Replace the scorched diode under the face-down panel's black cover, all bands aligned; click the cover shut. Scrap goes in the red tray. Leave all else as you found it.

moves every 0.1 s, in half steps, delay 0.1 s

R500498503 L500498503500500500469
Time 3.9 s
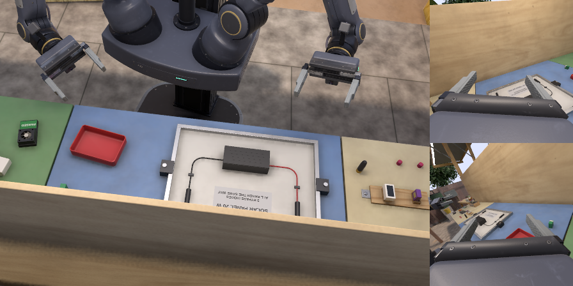C558 R431714425566507425426525437110e395637497 L573698405457507410413524543110e561628476

R501500504501500501500 L499502501501502499500
R503500506506498506500 L494506500503506497500
R509502508511496508500 L487514496507512493500
R513504513519494512500 L479522493511520491500
R517504517524492518500 L472530492515526487500
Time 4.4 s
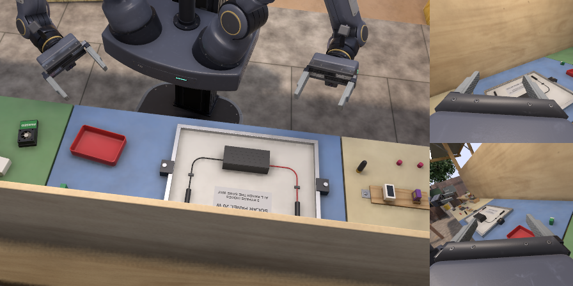C558 R432715426567515427426525437110e397635499 L571701405452513413417525550090e561628475

R519506521529492522500 L466538489518532484500
R523508522534492525500 L463544489520534483500
R526510519536490526500 L462546488521536481500
R528510511533490526500 L462546488520536480500
R533512501531492528500 L462548488521536479500
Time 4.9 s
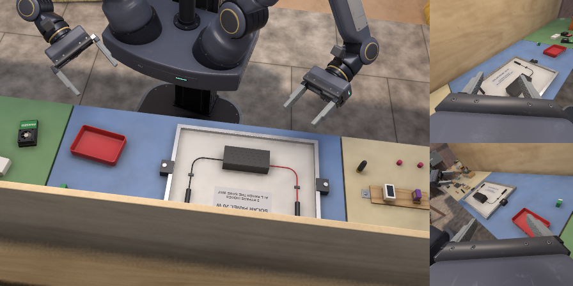C558 R438717431565549443426527439110e406628513 L561712401431536436441525577079e564630471

R538514487526494528500 L463546489521534479500
R546518473522496527500 L460548489520536480500
R553520457514498522500 L462548491520536480500
R559520443507500518500 L462548491521536479500
R561520434500504511500 L463546492518536479500
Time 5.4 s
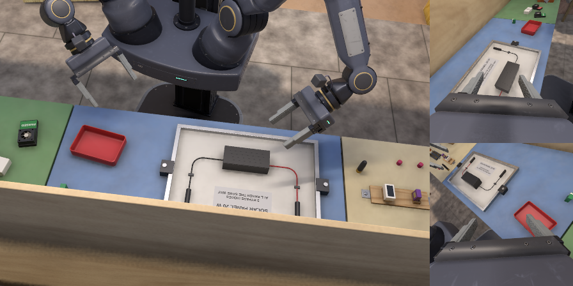C558 R451722423552574457422521440110e411627508 L551726398425559471476516596079e568634462

R560518430494506506500 L465544493517534480500
R552516436492508503500 L470540496515530481500
R545514446490508502500 L475534497514526483500
R533510460492506500500 L479524499510520487500
R521506473493506499500 L486514500506514491500
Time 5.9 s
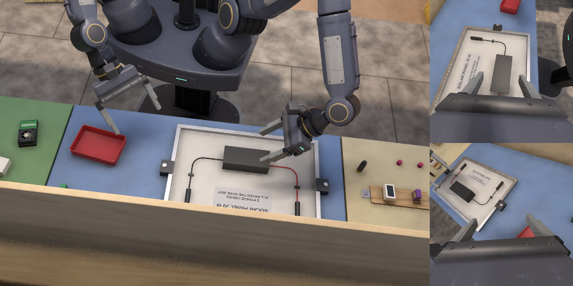C558 R466727405546574451418514444110e419630490 L543737395433574502506503600079e568639450

R510502487 L493506502504508496500
R503500497
hold
hold
hold
hold
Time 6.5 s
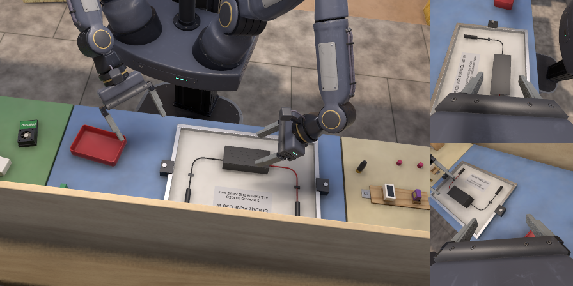C558 R468727402545572448417513445110e419631486 L542739395435575508511500599079e567640446

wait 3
R497498503 L497498503
L497496506
R499498504
hold
L499500501
R499498501
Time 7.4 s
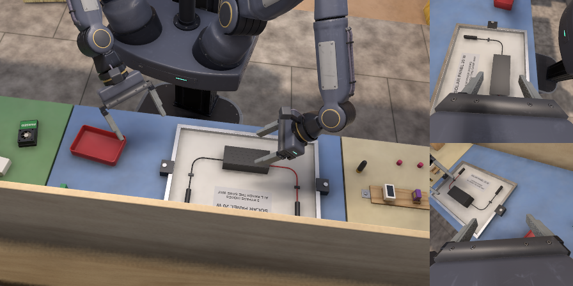C558 R468727402545572448417513445110e419631486 L541739396435575508511500599079e567640447

L496502501
L492508503
L484520504
L477532506
L472538506
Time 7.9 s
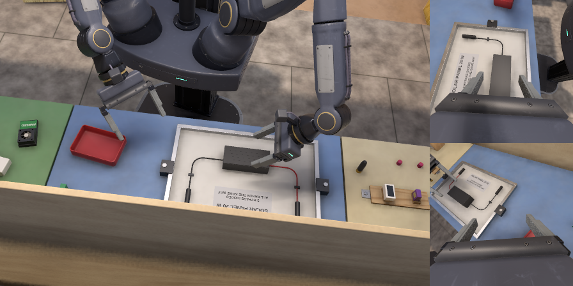C558 R468727402545572448417513445110e419631486 L539742396435576508511500599079e567641445

L470540505
L475536506
L480530506500500500460
L486520503499500499460
L492512503499500499460
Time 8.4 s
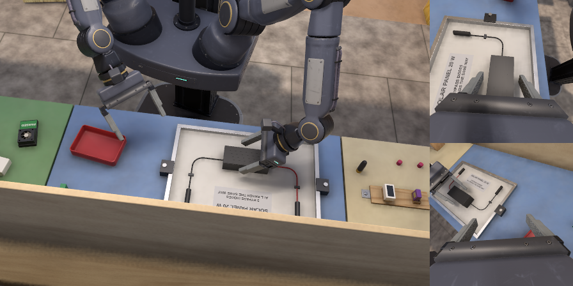C558 R468727402545572448417513445110e419631486 L533752397435575508511500599078e567645440

L494504503499500501460
L499500501499500501460
L497500503500500500490
L497500503500500500490
L497500503499500501490
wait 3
L497498503
R500498500499500501460 L497492503
R506500494497502500460 L497482503
